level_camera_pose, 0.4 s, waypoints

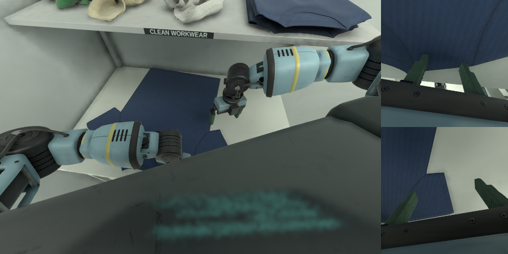R 149 487 359, 0 100 0, 95 0 30, 110. L -58 559 166, 0 100 1, 97 0 -24, 60. Base. Head -17 57. Camera 1394, 0 84 54, 100 0 0
R537622340500600500595500530110 L486640292500600501597500476060 B500500500 E500500

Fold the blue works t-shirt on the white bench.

L485645291 E501500
